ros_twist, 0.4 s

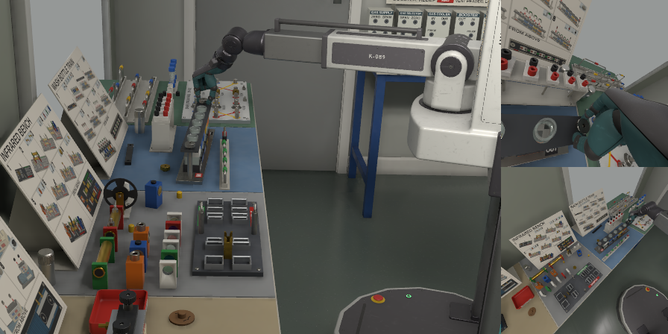R 787 -77 115, -2 1 -100, 93 -38 -2, 6, tips 17 29 121, 16 69 123, 7 32 73, -8 28 66, -17 31 57. Base. Camera 61 2127 849, 23 -90 -38, -96 -26 3

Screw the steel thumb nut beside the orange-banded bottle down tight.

twist: {linear: {x: 0.001, y: 0.001, z: -0.001}, angular: {x: 0.01, y: -0.01, z: 2.17}}
gripper: {position: 0.009}
thumb: {thumb_x: -0.003, thumb_y: -0.004, thumb_z: 0.001}
index: {index_x: -0.001, index_y: 0.013, index_z: 0.000}
middle: {middle_x: -0.002, middle_y: 0.013, middle_z: 0.032}
ring: {ring_x: -0.002, ring_y: 0.007, ring_z: 0.030}
little: {little_x: -0.005, little_y: 0.002, little_z: 0.034}
cmd_vel: {linear: {x: 0.000, y: 0.000}, angular: {z: 0.000}}
